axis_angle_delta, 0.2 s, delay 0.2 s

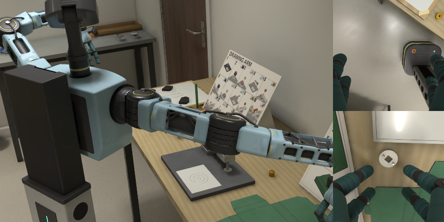R 238 -749 48, 4 9 -100, -88 47 1, 40, tips 19 -28 131, 19 28 131, -19 28 131, -19 -28 131. L 406 425 290, 0 0 -100, 0 -100 0, 112, tips 19 66 131, 19 -66 131, -19 -66 131, -19 66 131. Base. Camera -742 -1055 830, 68 61 -40, 64 -76 -8

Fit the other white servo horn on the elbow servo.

right position: -0.1 -0.2 -0.1; rotation: -0.61 0.09 -0.79 1.4; gripper: 4.0; thumb: 0.0 0.1 0.0; index: 0.0 0.0 0.0; middle: 0.0 -0.1 0.0; ring: 0.0 0.0 0.0
left position: -0.1 0.1 0.0
base: 0.0 0.0 0.0
